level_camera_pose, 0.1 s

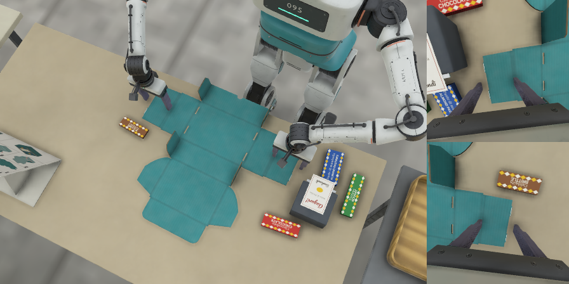R -318 1468 710, 6 100 -2, -88 6 46, 90. L 153 1470 472, -4 100 3, -89 -5 46, 90. Base. Camera 2275, -7 94 35, 100 7 0
R420867428506600498412506546090 L538867368496600503411495546090 B500500500

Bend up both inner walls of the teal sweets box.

R421870427505600497411506546090 L538870368495600503411495546090
